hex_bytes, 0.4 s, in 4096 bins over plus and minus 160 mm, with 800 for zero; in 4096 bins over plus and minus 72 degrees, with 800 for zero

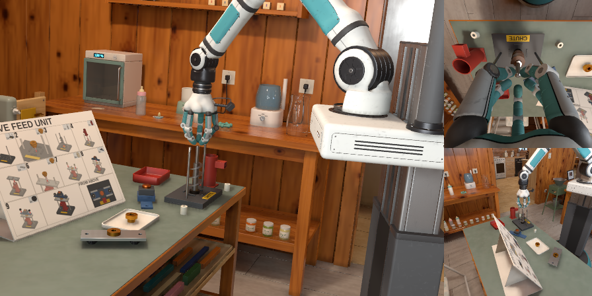R -45 368 1752, 0 100 0, -96 0 -28, 25, tips 0 -21 147, 19 -6 146, 12 17 146, -12 17 146, -20 -6 146. Camera 565, 2 22 98, 100 -8 0

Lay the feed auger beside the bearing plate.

80880181E800800800D54800800800800800800800800800800800800800800800
